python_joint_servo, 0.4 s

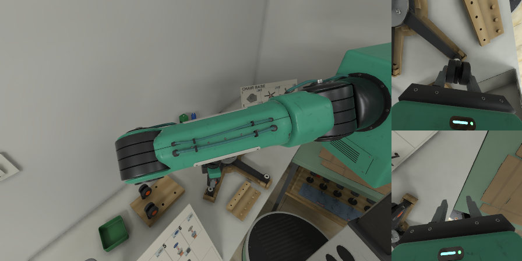R joints 73 47 -107 115 -115 69 101, 452 -207 167, 0 0 -100, -45 -89 1, 47. L joints 55 87 -107 127 49 -55 -43, 283 435 136, 0 4 -100, -99 14 0, 42. Torso joints 807. Base. Camera -168 610 852, 74 -19 -65, -30 -95 -5
right.servo_j([1.270, 0.827, -1.872, 2.012, -2.003, 1.208, 1.770])
right.gripper.move(0.047)
left.servo_j([0.965, 1.518, -1.868, 2.223, 0.853, -0.954, -0.743])
left.gripper.move(0.042)
torso.move(0.807)
base.move(0.000, 0.000, 0.000)

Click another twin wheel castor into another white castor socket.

right.servo_j([1.272, 0.829, -1.871, 2.015, -2.002, 1.209, 1.770])
left.servo_j([1.080, 1.237, -2.053, 2.361, 0.685, -1.124, -0.686])
left.gripper.move(0.033)
torso.move(0.806)
